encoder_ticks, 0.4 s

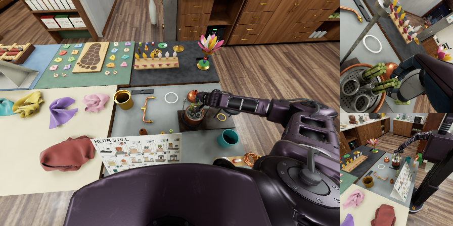R joints 57 58 -91 109 24 -52 59, 478 -211 198, 4 -14 -99, 97 25 0, 17, tips 12 23 105, 20 52 105, 5 52 105, -9 36 47, -18 35 43. Torso joints 833. Base. Camera 115 -8 776, 47 -3 -88, -7 -100 0
2696,2706,1013,3294,2317,1461,2724,17,12,23,105,20,52,105,5,52,105,-9,36,47,-18,35,43,833,0,0,2048

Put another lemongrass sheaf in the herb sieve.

2680,2698,1013,3277,2300,1473,2731,2,14,36,101,18,42,102,5,48,103,-9,35,47,-18,34,43,833,0,0,2048
